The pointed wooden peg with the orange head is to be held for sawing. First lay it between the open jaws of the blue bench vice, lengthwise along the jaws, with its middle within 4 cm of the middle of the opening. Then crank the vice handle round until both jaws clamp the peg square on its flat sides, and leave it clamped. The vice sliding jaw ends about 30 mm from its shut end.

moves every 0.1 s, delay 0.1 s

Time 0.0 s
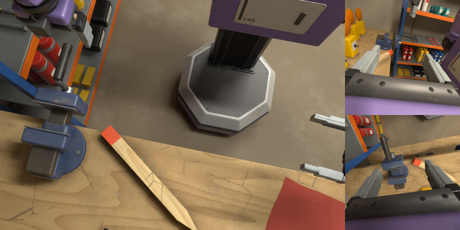C577 R444659328500600500598500480094e520615360 L568665274404507529529499596094e677647319

hold
R500498500 L500498500
R500492500e500492500 L500492500e500492500
R500483500e500483500 L500483500e500483500
R500474500e500475500 L500474501e500475500
R500467501e499471501 L500467501e500471501
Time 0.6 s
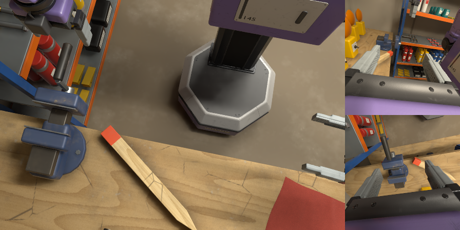C577 R444655328500600500598500480094e520613361 L568662274404507529529499596094e677645319

R500466501e499471502 L500467501e500470501
R500469500e499471501 L500469500e500471501
R500471500e499472501 L500471500e500471500
R500473500e500472500 L500472500e500472500
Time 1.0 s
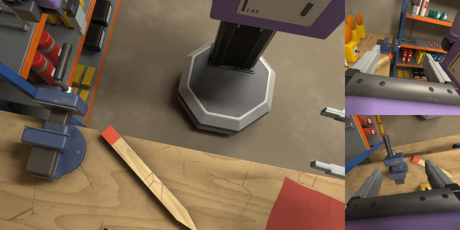C577 R444645328500600500598500480094e520604361 L568651274404507529529499596094e677636319

R500472500e500472500 L500472500e500472500
R500473500e500472500 L500472500e500472500
R500473500e500472500 L500473500e500473500
R500477500e501473499 L500477500e500474499
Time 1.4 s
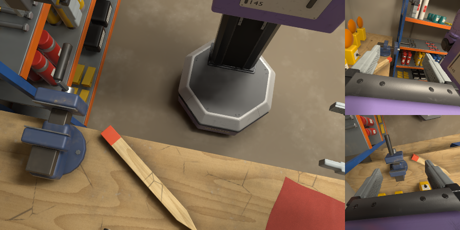C577 R444636328500600500598500480094e520594361 L568642274404507529529499596094e677627319

R500484500e502478498 L500484500e500479499
hold
hold
hold
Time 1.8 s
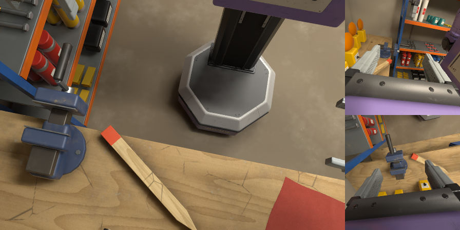C577 R444631328500600500598500480094e520587361 L568637274404507529529499596094e677619319

hold
R500500499
R499504496499500499500
R498512487496499497500
R497522476493499495500
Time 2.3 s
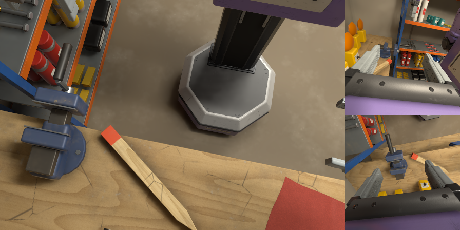C577 R444631328500600500598500480094e520587360 L568637274404507529529499596094e677619319

R496534465490498493500
R497545454487499490500
R499554445484500488500e467502492
R503562437481502485500e461503493
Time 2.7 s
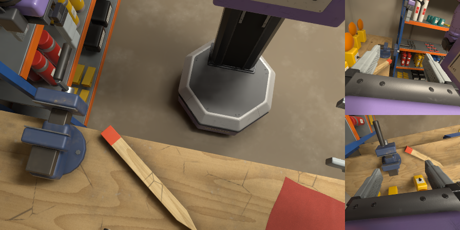C577 R443640318507599491598491482094e515587358 L568637274404507529529499596094e677619319

R507568431478505484500e456506492
R511572428476509482500e452510491
R515574427475513481500e448514491
R518575428476519479500e444518493
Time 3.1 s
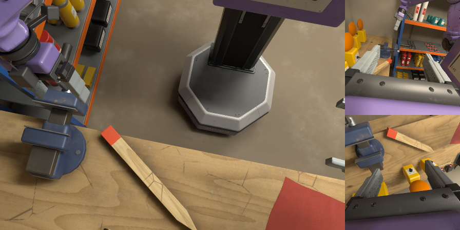C577 R445664294526590466593467482094e501589355 L568637274404507529529499596094e677619319

R519574433478524479500e441522495
R519573440482530478500e440527497
R518571450487534477500e439532500
R518569461493538477500e440537504
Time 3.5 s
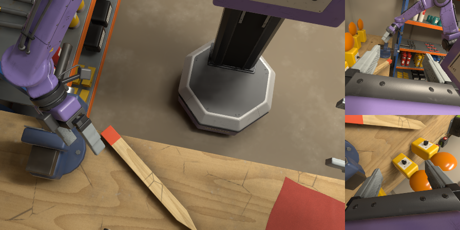C577 R451689272533572439575441470094e483596352 L568637274404507529529499596094e677619319

R516564471499540476500e441540510
R515555479505542475500e445541515
R513543486509542474500e448542521
R511530492513541472500e453541525
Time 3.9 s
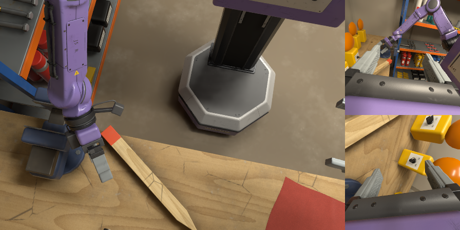C577 R456707263522564426543426449094e464608354 L568637274404507529529499596094e677619319

R510520498515538470500e459541530
R510511504517535469500e463541531
R511504510518532468500e467541534
R512498514519528468500e472540533
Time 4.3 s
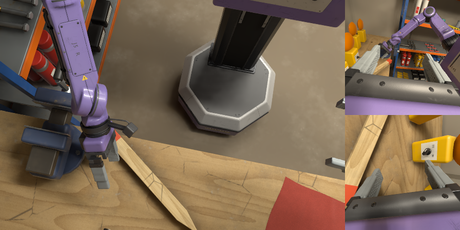C577 R460716261511571431485432428094e450621362 L568637274404507529529499596094e677619319

R512493519518524469500e476540534
R510489522518519470500e481537532
R508486524516516472500e485535531
R505484525515513474500e489530528
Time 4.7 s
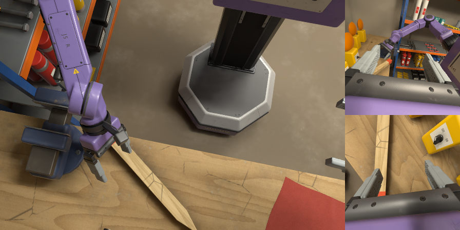C577 R463714266518579441449456426094e441634373 L568637274404507529529499596094e677619319

R503484524513511477500e492527526
R500484523511509480500e494524524
R499486521509507484500e496520520
R498487518508505487500e497516517
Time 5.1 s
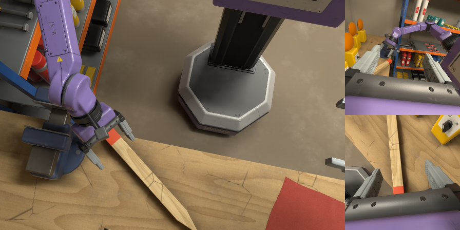C577 R464708275534580451430487430094e438643382 L568637274404507529529499596094e677619319

R498490514506503490500
R499493509504502493500
hold
R500499502 L500500500
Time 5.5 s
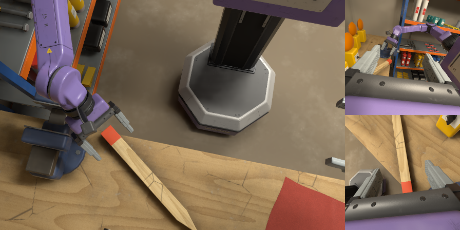C577 R463705279541579454426499433094e437648387 L568637274404507529529499596094e677619319

hold
hold
R502507499
R503516497
R507530494
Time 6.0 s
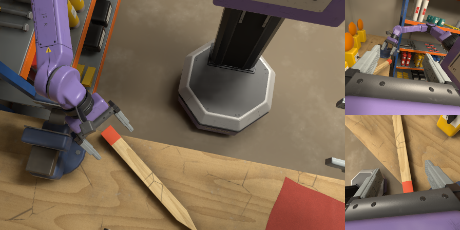C577 R463705279541579454426500433094e437648387 L568637274404507529529499596094e677619319

R509542491
R511552490501500501500
R512557489
R511556490
